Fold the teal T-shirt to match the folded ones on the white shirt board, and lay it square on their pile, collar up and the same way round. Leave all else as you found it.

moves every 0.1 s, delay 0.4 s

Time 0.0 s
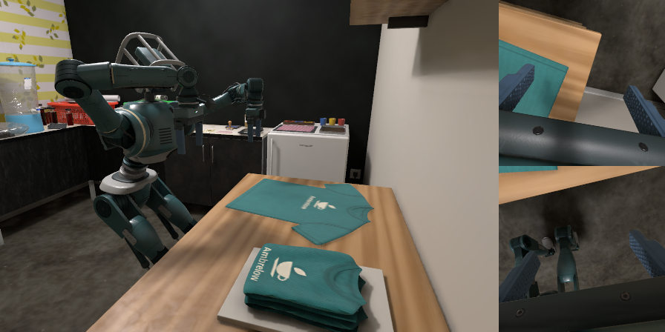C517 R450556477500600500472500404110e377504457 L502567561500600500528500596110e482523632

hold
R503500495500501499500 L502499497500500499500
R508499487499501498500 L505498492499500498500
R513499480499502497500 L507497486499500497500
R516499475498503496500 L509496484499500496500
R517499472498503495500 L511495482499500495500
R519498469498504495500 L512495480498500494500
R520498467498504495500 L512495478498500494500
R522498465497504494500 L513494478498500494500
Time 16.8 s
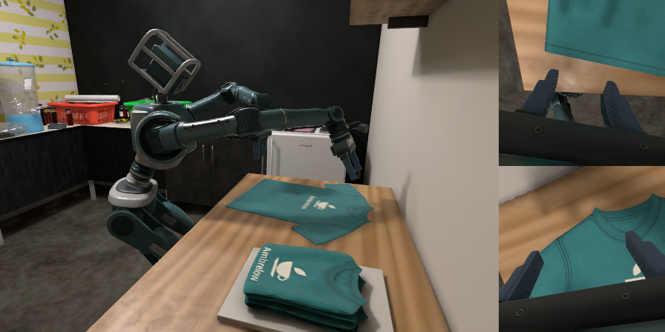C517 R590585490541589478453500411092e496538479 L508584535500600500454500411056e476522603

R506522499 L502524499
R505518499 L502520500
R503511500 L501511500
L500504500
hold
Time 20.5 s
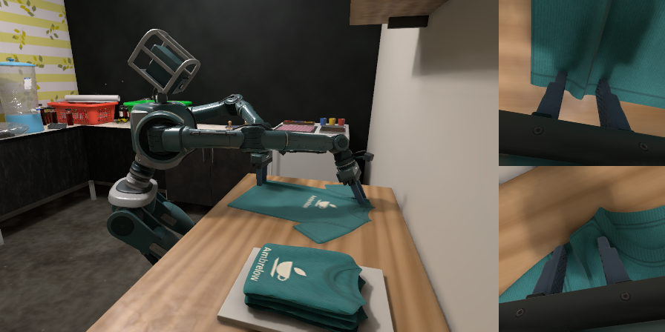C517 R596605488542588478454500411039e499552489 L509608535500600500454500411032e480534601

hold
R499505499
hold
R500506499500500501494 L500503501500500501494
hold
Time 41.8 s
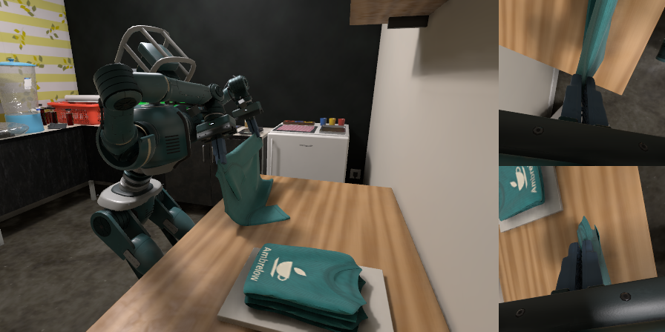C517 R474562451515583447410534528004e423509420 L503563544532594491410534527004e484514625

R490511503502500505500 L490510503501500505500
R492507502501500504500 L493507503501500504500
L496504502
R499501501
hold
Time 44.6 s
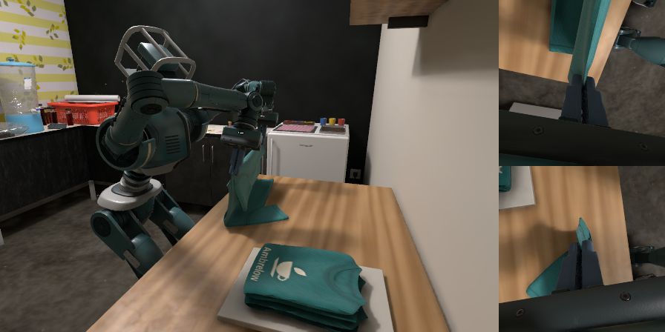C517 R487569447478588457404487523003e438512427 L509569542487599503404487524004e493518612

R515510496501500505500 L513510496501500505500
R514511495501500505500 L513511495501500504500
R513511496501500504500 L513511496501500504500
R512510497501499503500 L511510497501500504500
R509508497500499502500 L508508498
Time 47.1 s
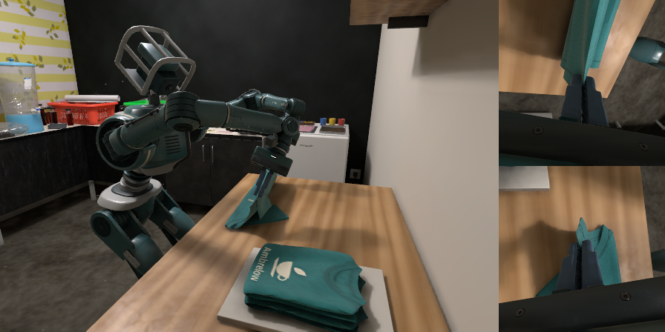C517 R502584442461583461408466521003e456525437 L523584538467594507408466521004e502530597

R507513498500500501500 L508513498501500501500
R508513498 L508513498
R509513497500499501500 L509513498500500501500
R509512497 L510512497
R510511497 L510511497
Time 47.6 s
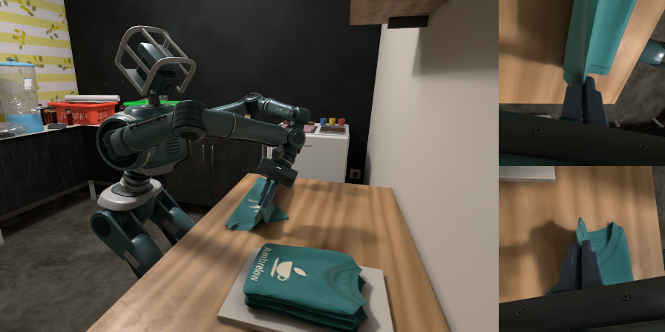C517 R505591441458582462409464521003e459530439 L526592537464593508409463521004e503533593

R511510497 L510510497
R511509497 L511510497
R511509497 L512509497
R512508497 L512508496
R511507497 L511507497
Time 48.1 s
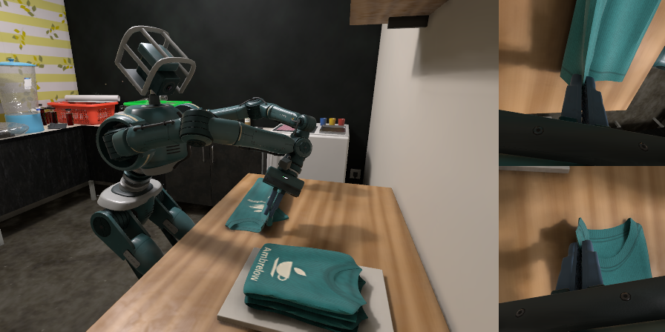C517 R510597440458582462409463520003e463536443 L531598536463593508410462520004e504538588

R508505498 L508505497
R506504498 L506503498
hold
L501501500
hold
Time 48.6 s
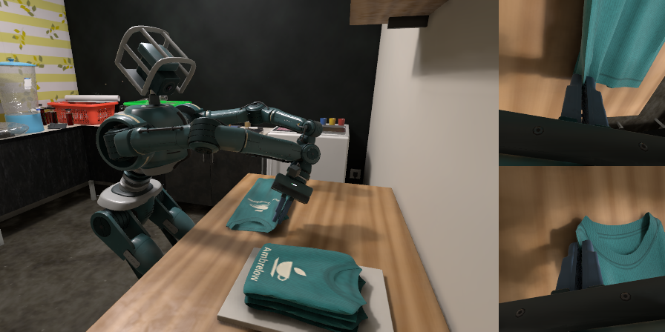C517 R516601438458582462409463520003e467542449 L537602534463593509410462520004e505542582

hold
hold
R501500499 L501501500
R502500499 L503501499
R504501499500500499500 L505502499500500499500
R505502499 L506503499
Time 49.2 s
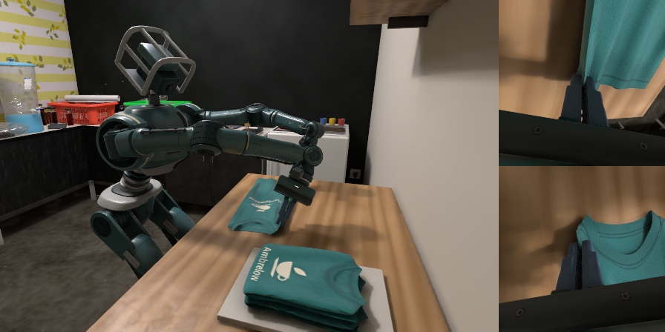C517 R517602438458582461409463520003e467543450 L539603534464593509410463520004e505542581

R505502498499501498500 L506504498499500498500
R506502498 L507504498
R506501498499501498500 L507503498500500498500
R506501498 L506503498
R504501498500500499500 L505503498500500499500
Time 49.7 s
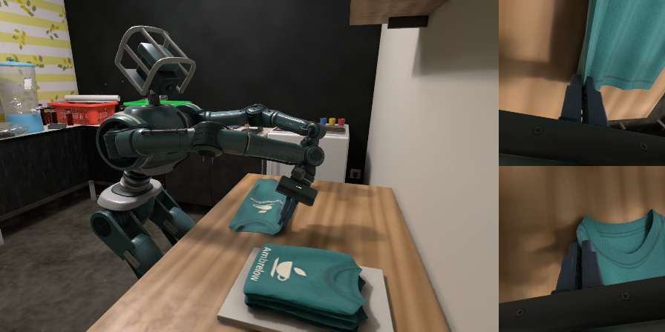C517 R519603437459583461409465521003e468544452 L541604533465593508409464521004e505543579

R503501499 L504502499499500499500
hold
hold
hold
R500500500500500499510 L500500500500500500510
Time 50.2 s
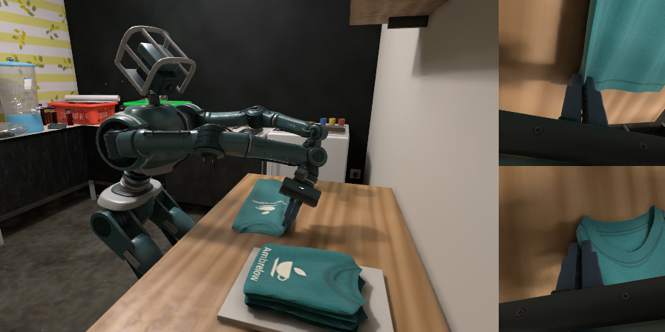C517 R522603436461583461408467522003e469546454 L544606532468594507408467521004e504545576

R501500500500500498504 L501500500500500499503
R502500500499500498504 L502499500500500498507
R503499499499500497500 L503499499500500497500
R504498499499500496510 L504499499499500496512
R504498498499500495500 L505498498499500495500
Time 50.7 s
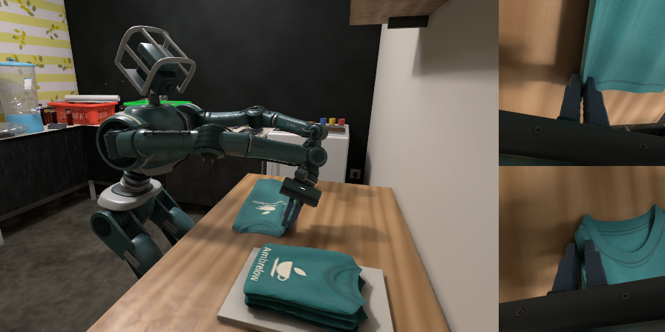C517 R522603436462584461408468522011e469546454 L544606532469595507408468521013e505545576

R505498499499500494512 L505497498499501494512
R506498499499500494500 L506497498498501494500
R506498498499500494510 L506497499498500494510
R505498499499500495500 L505498499499500495500
R504498499499500495505 L504498498499500495505
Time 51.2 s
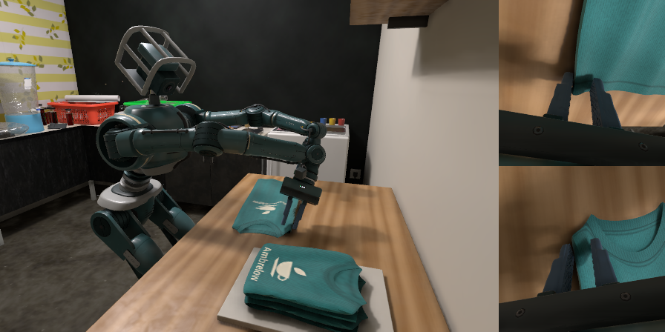C517 R524602436469586459406476522032e468543451 L546605531476597506406475522031e505542579

R504499499499500496500 L504499499499500496500
R503499499499500497500 L503499500
L502500500500500499500
hold
hold
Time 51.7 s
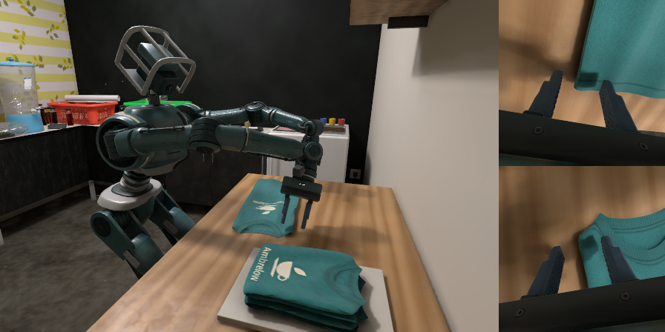C517 R527601435477587457404485523046e466541449 L549604531485599504404485523046e504540582

L500500500
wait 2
R502498500500500499500 L501498499500500499500
R503496499499500497500 L503496499499500497500
R504493499499500496500 L504493499499500496500
R504490498499500495500 L504490499499500495500
R504487499499500495500 L503487498499500495500
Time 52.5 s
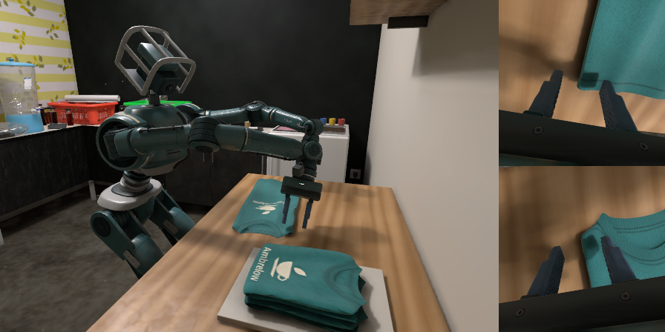C517 R527601435478588457404487523046e466540448 L550603530487599504404486523046e504540582

R503485499499500495500 L503485499498500495500
R502483500499500496500 L502483500498500496500
R501482500499500497500 L501481500499500496500e497486505
R500481500500500498500 L499481500e497486502
R500483499500500498500 L499483500500500498500
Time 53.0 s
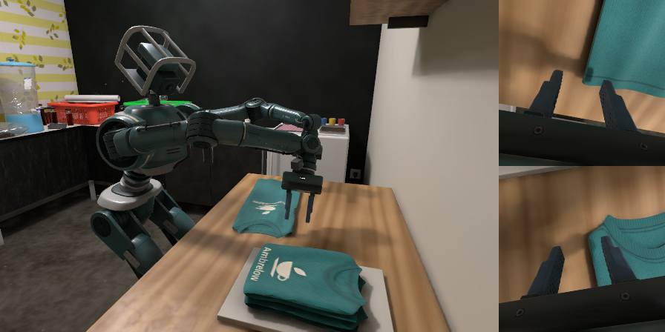C517 R529595434486588455403496523046e464535446 L552598530495600501403495523046e504536585

R500486500 L499487500
R499490500 L499490500
R499494500 L500494500
hold
L500500500
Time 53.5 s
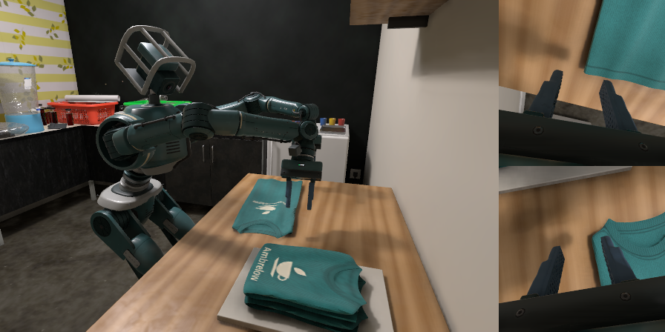C517 R529586434489588454403500523046e462530445 L552589530500600500403500523046e502530587

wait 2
B500496500
B500490500
B500483500
B500477500
B500471500
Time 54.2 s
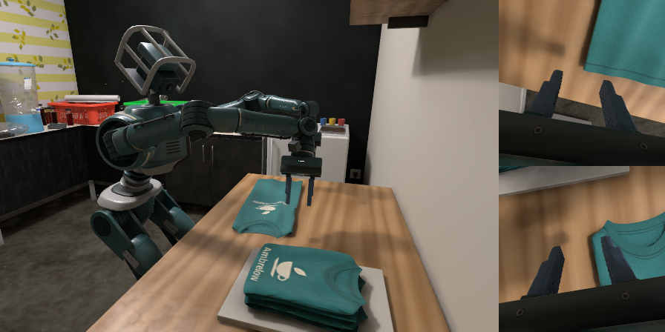C517 R529585434489588454403500523046e462529444 L552587530500600500403500523046e502530586

B500468499
B500466499
B500466500
B500467500
B500469500
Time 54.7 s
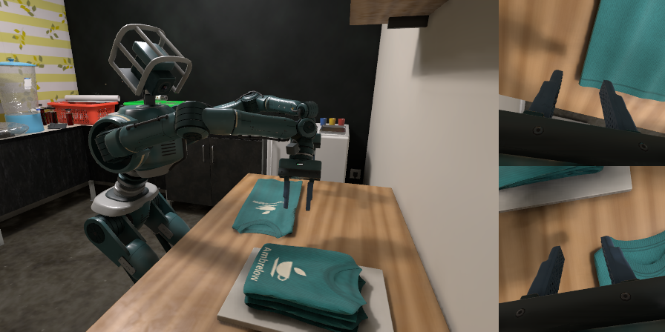C517 R526585423489588454403500523046e458529432 L548587519500600500403500523046e499530574

B500474499
B500480500
B500486500
B500493500
hold
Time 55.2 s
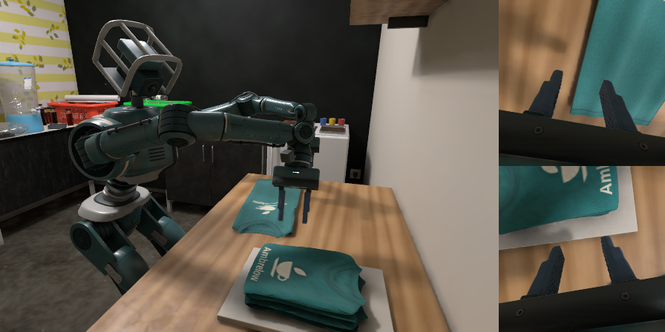C517 R521585406489588454403500523046e453529416 L543587502500600500403500523046e494530558

hold
hold
hold
R497500506501503498500 L499500498500503500500
R493500512502506496500 L499500497500506501500
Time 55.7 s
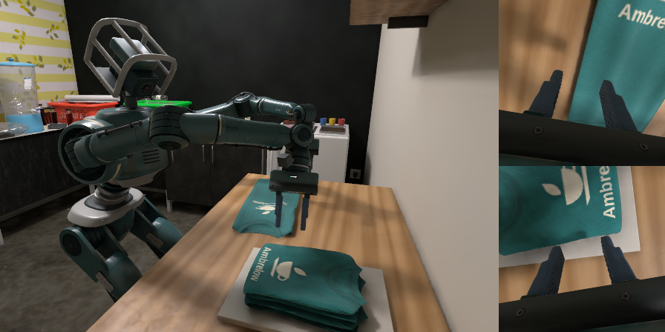C517 R519585402489588454403500523046e452529413 L542587497500600500403500524046e493530554

R491500516503507495500 L499501496499508501500
R491501518504508495503 L499501495499509501503
R490501521504509495500 L498501495499510501500
R489501522504510494500 L498501495500511501500
R489500523504511493500 L498502495500511501500
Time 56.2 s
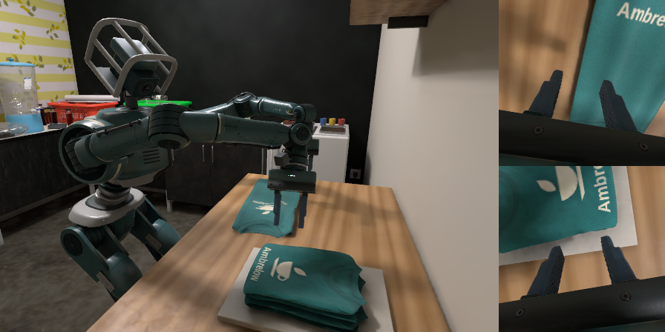C517 R517585405490589456404503529046e450527411 L542587496499600500404499529046e493530553

R489500524505511493503 L498502494499512501503
R488501526505511493500 L498501494499513501500
R488501527505512493500 L498501494499513501500
R489501529505513492500 L498502494499514501500
R489501529506513492500 L498503495499514502500
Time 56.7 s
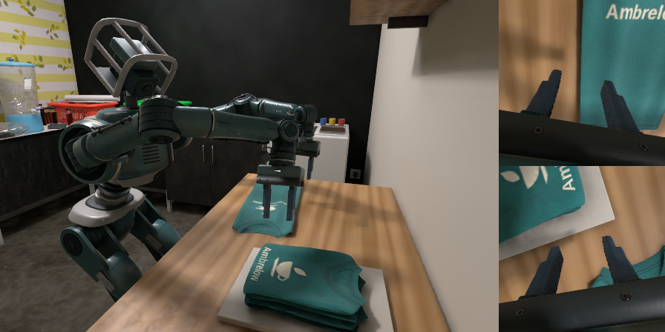C517 R512585416494593464412511545052e447524407 L541588494497600499412498547052e493532551

R489501530506513492500 L498503495499514502500
R489501530506514492503 L498503494499515501503
R489501531506514491500e496491502 L498503494499515501500
R490501532506514491500 L498504495499515502500
R490501532506514491500 L498504495499515502500
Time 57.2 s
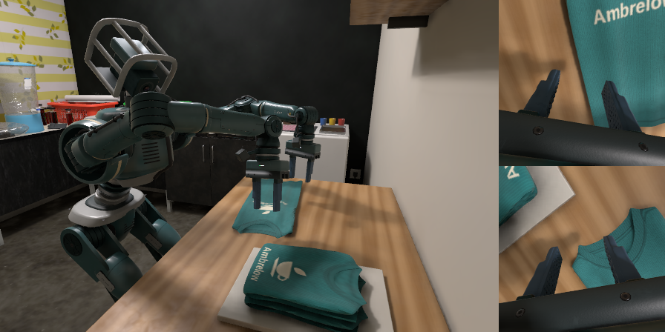C517 R506586431501597474426518565052e444521405 L540589491494600498426497567052e494534548

R491501532506514491500 L498503495499516501500
R490501532506514492500 L498503495499515501500
R490501533506515492500 L499504496499515501500
R490503533505514491500 L499504496499515502500
R489503533505514491500 L498504496499515502500
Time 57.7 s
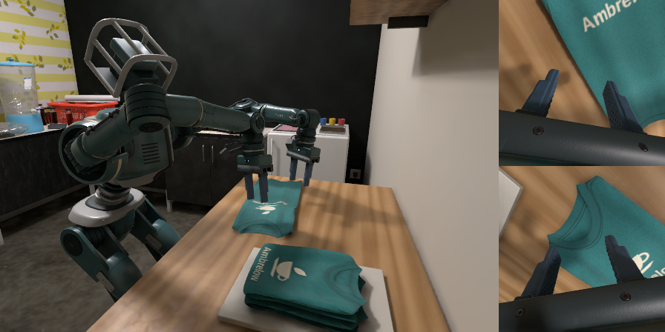C517 R501587448511598483449521583055e442517406 L539591488490600498448496585055e494536544

R490503533506514492500 L497504496499515501500
R491504532506513492500 L498504497499514501500
R493505531505512492500 L498505497499514501500
R495505529505512492500 L498506497500513501500
R497505527505512492500e505492523 L499505498500513501500
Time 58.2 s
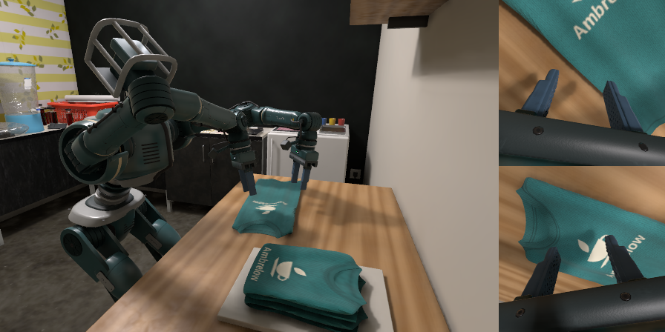C517 R495588466523596488476518595055e444513413 L538593485487599500474497597055e494539541

R499506524505512493500 L499504498499512501500
R502506521505511493500 L498504498499512501500
R504507519504510494500 L498505498499511501500
R506509516504509494500 L498505499500510501500
R507511514504509494500 L499504499500509501500
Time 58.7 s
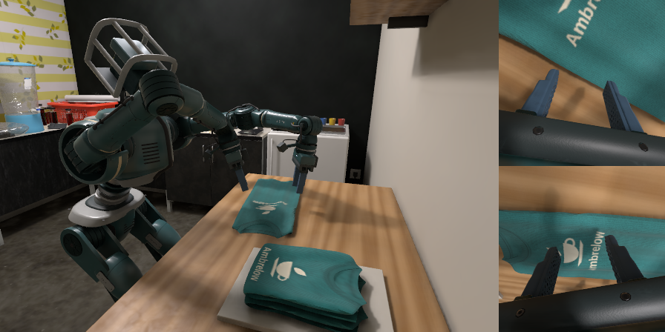C517 R493590481535593490500511599055e447510424 L537595484485599502499498600055e493540538

R507512512503508495500 L499504499499508501500
R506511510502506496500 L499503499499507501500
R504506506502504497500
R501502501501501499500 L500500499500502500500
hold
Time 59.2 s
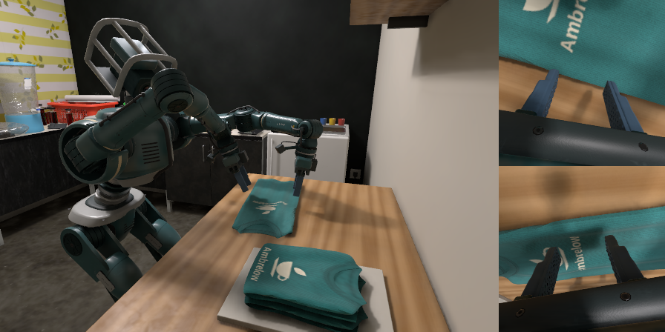C517 R495595490543589490518502598055e451511434 L536598483484599504518499598055e493542536

R500500500
L500501500
R501503499 L498503500
R502506498 L497506499
R503508498 L496509498
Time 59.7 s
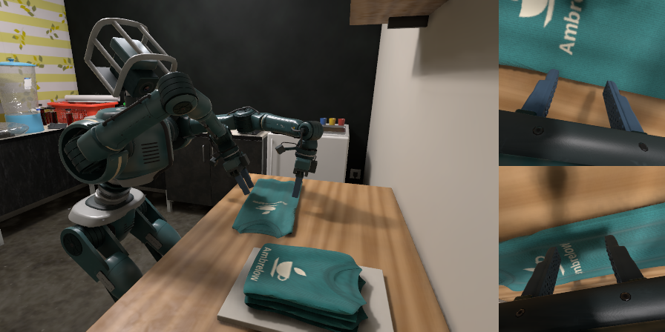C517 R497597492546588490523500597055e451512436 L536598483483599504523500597055e493543536

R503508498 L496510498
R503507497 L496509499500499500500
R502506497 L497507499
R501504498 L499504499
hold
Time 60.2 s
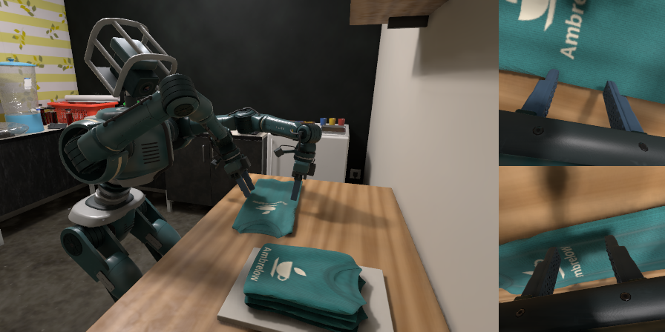C517 R498600491546588490522500597055e452514436 L534602482483599504523500597055e494544537

R500500500500501500497
hold
hold
hold
hold
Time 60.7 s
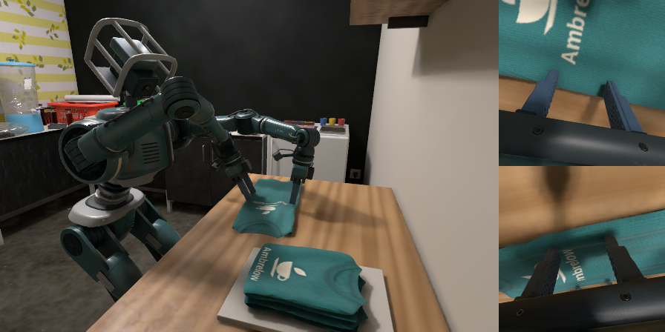C517 R499602490546588489523500597053e453515436 L533604482483599504522500597055e494545537

R501502500 L499502500
R503505500500500500503 L499506500
R504507499 L499509501
R504508499500499500497 L498510501
R503507499 L498509500
R502505499 L499507500500500500497
R502505499 L500505500500500501496
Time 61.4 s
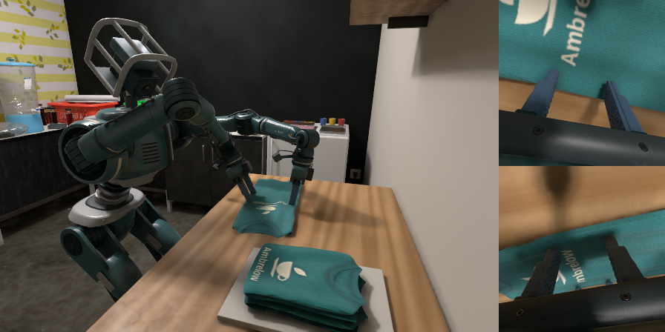C517 R500604490545588489523500597055e454516436 L533606482483599504523500597055e494546538

R501504499 L500505500
L500504500500500500503
hold
R500504500500501500503
hold
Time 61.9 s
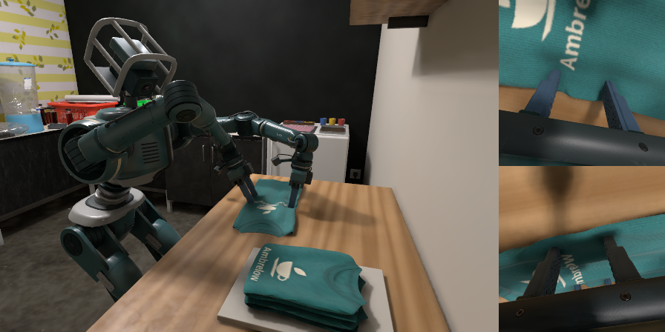C517 R500605490546588489523500597052e454517436 L532608482483598504522500597052e494547538

R501504499500500501497
hold
R500504499500500501492 L500504500500500501493
hold
R500504500500500500503
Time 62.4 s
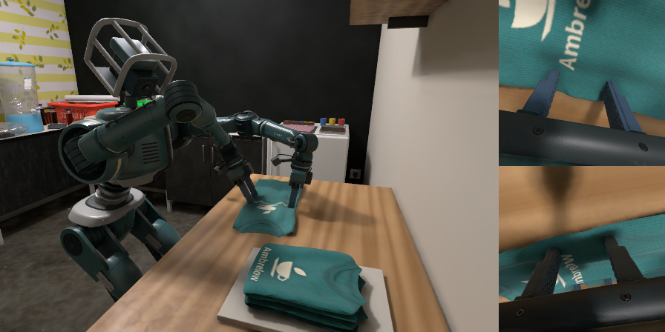C517 R500605490546588489523500597055e454517436 L532608482484599504522500597054e494547538

hold
R500504500500500501493 L500505500500500500495
R500504499500500501490
R500505499500500501497 L500504500
R500504499500500501504
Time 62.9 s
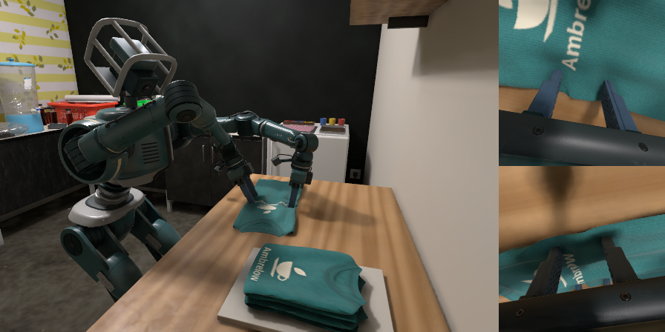C517 R501605490546588489523500597050e454517436 L532608482483599504522500597047e494547538

hold
hold
R500505499500500500492 L500504500500500501493
hold
hold
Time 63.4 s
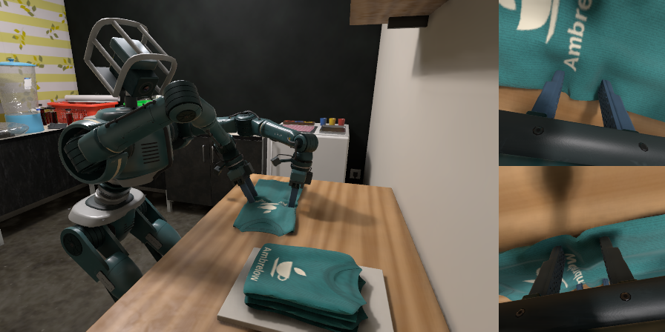C517 R501605490546588489523500597044e454517436 L532608482484599504522500598043e494547538

R500504500
R500504500500500501495 L499505500500500501495
hold
L500504501
hold
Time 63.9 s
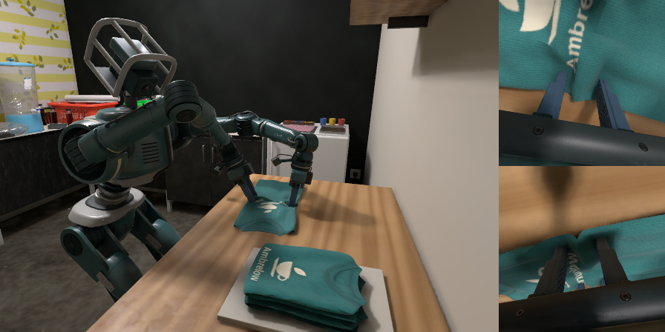C517 R501605490546588489523500597036e454517436 L532608482484599504522500598036e494547538

R500505499500500501494 L500504500500501500494
hold
hold
L500505500
R499504500500500501494 L500505500500500501494
hold
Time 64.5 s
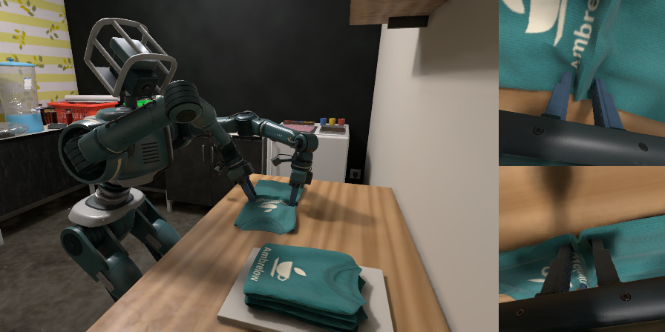C517 R501605490546588489523500597026e454517436 L532608482484599504523500597026e494547538

R500505500
L499504501
R500505499500500501494 L500504501501500500494
L500504500
hold
R499504500 L500505500500500501500
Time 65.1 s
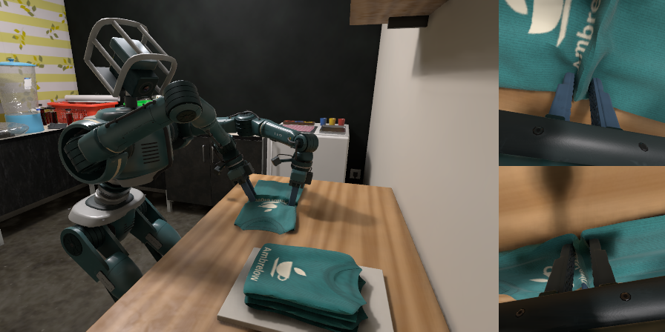C517 R501605490546588489523500597020e454517436 L532608482483599503523500597020e494547538

R499505500500500501493 L500505500500500501493
R500505500500500501493 L500504500500500501493
hold
hold
hold
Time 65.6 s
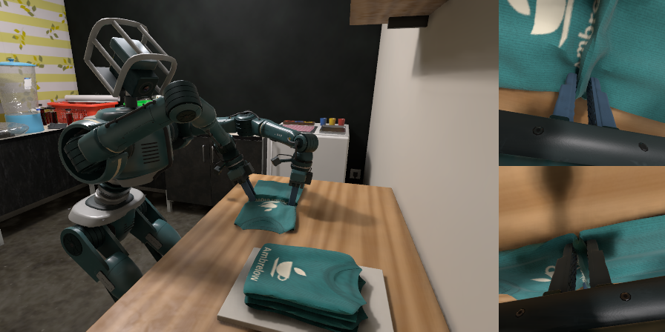C517 R501605490546588489523500597008e454517436 L532608482483599504523500597008e494547538

L500505501
R500504499
hold
R500505499 L500504500
hold
hold
hold
R500504499
L500505501
hold
R500505499
L500504500
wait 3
L500505501
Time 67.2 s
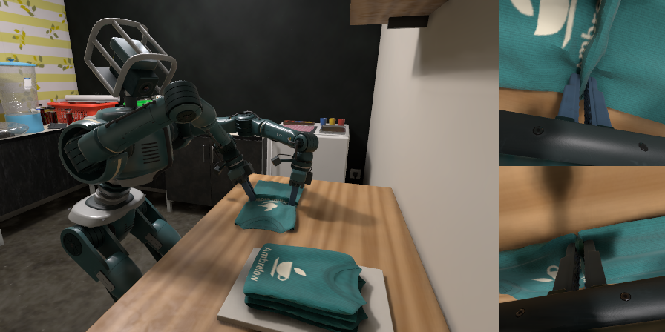C517 R501605490546588489523500597008e454518436 L532608482483599504523500597008e494547538

R500504499
hold
R500505499
L500504500
hold
hold
hold
R500504499 L500505501
hold
hold
R500505499 L500504500
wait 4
L500505501
hold
hold
R500504499 L500504500
hold
R500505499
hold
hold
hold
L500505501
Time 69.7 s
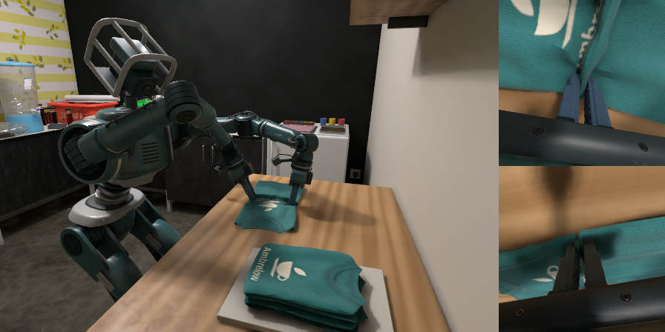C517 R501605490546588489523500597008e454518436 L532608482483598504523500597008e494547538

hold
R500504499
L500504500
R500505499
hold
hold
L500505501
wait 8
R500502499 L500502501
R499498499 L499498501
R499493500 L499493501
R499488500 L499488500
R499485500 L499484500
R499483500 L498483500
R499482501 L498482501
R499482501 L499483501
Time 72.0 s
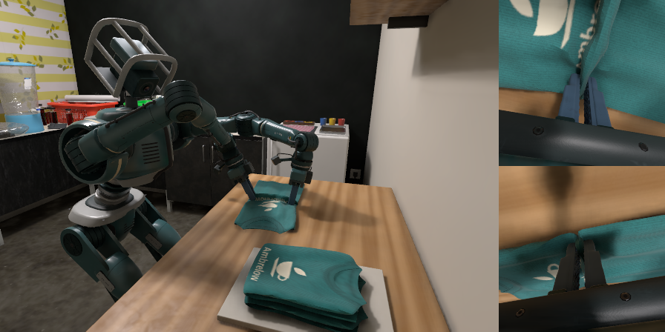C517 R500603490545589489523500597008e453516435 L532606482483598504523500597007e494545539

R499483500 L499483501
R498483500 L498482500
R498483501 L497482500
R498483501 L498483501
R498483501 L498483501
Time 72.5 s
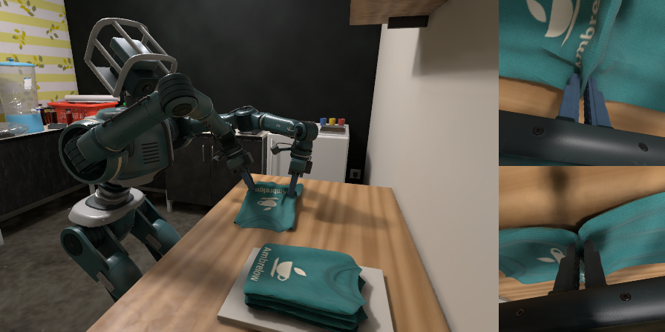C517 R500593490545588489523500597008e451512433 L531597483483598504523500597007e494541539

R498482500 L498483501
R498482500 L497483501
R498483501 L497483501501499500500
R498485501500499500500 L497484501
R498486500 L498486501
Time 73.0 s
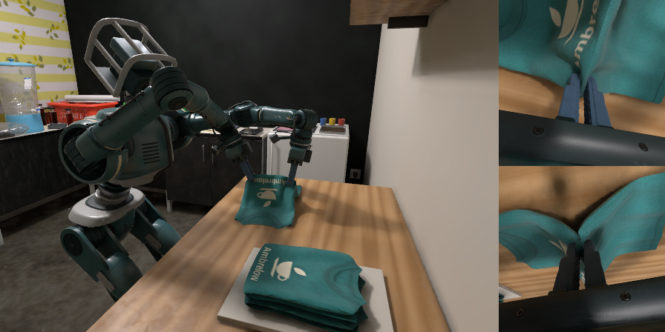C517 R499584491545589489523500597008e448508432 L530588483483598504523500597007e493536540

R498489500 L498489501
R499492501 L499492501
R500496500
hold
hold
